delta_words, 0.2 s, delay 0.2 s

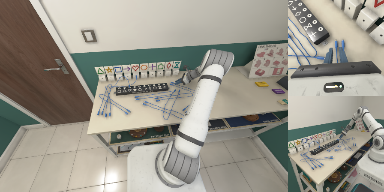R 291 638 700, -58 77 29, 45 0 89, 19. Base. Camera 687, 0 76 65, 100 0 0

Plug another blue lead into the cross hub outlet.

R left 19 down 11 away 9 tipaway 0 B500500500
